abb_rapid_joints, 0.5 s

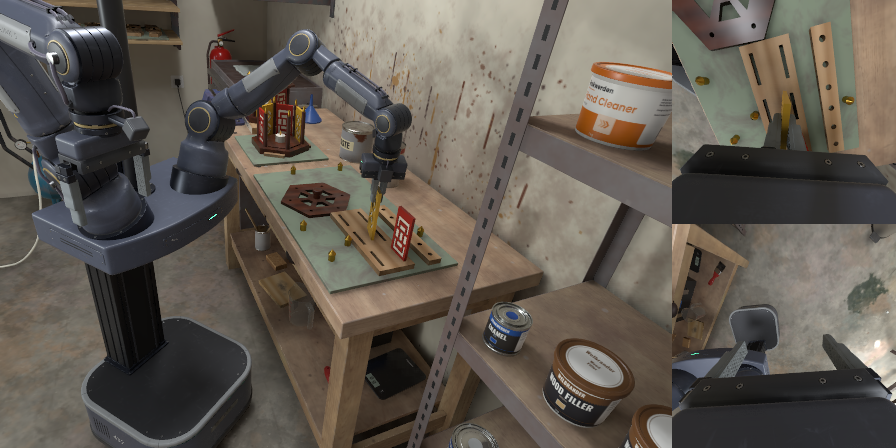R joints 9 -7 4 102 -20 84 -4, 330 -331 1187, 0 0 -100, 0 -100 0, 110. L joints 8 45 17 68 -39 79 140, 568 260 1025, -8 12 -99, 84 55 0, 8. Torso joints 577. Base. Camera 897 -729 1546, -35 79 -51, 89 45 10
T_ROB_R: MoveAbsJ [9.2,-7.1,3.5,101.7,-19.6,83.7,-3.7], vmax, fine, tool0;
T_ROB_R: g_MoveTo 110.0;
T_ROB_L: MoveAbsJ [8.0,45.2,16.6,68.1,-38.7,78.9,140.1], vmax, fine, tool0;
T_ROB_L: g_MoveTo 7.6;
Set_torso [576.7];
Set_base [0.0,0.0,0.0];

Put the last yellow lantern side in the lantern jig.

T_ROB_L: MoveAbsJ [7.5,44.0,16.7,67.1,-38.1,80.9,139.3], vmax, fine, tool0;
T_ROB_L: g_MoveTo 0.0;
